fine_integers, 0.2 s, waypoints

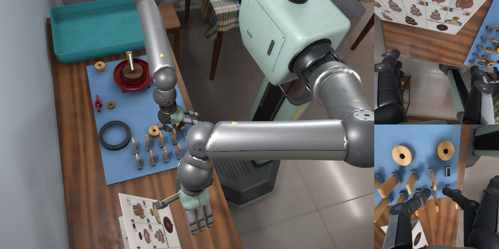R 437 21 139, -14 3 -99, -98 13 14, 20, tips 0 -20 145, 23 98 133, 0 18 146, -23 103 129. L 532 359 347, 0 0 -100, 0 -100 0, 126, tips 0 76 145, 23 -74 147, 0 -74 147, -23 -74 147. Base. Camera 664 555 1183, -23 -44 -87, -91 40 4
43665,2140,13906,20127,-22899,-1702,2048,0,-1994,14501,2303,9824,13298,0,1824,14637,-2303,10256,12927,53197,35932,34670,31408,9,-25,12610,0,7573,14487,2303,-7407,14654,0,-7407,14654,-2303,-7407,14654,0,0,0

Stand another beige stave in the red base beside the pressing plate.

43621,2085,10996,20184,-22889,-1681,963,0,-1341,14500,2303,10275,12855,0,1317,14639,-2303,10248,12936,53223,35873,34676,31423,10,-10,12610,0,7573,14487,2303,-7407,14654,0,-7407,14654,-2303,-7407,14654,-2,-9,-6
